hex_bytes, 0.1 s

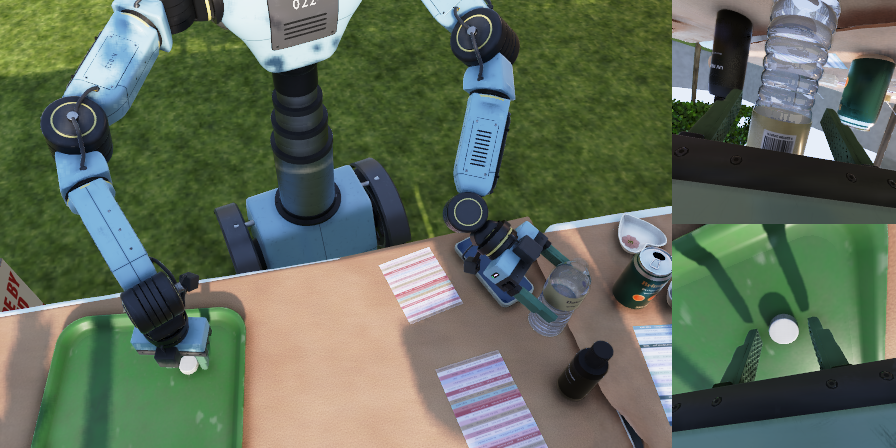R -282 932 392, 0 100 -1, 100 0 -4, 52. L 354 854 471, 75 35 -57, 60 0 80, 88. Camera 1698, -2 81 59, 100 3 0

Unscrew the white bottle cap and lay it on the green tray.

81880874C8008008008747FE7F273A80080080033F
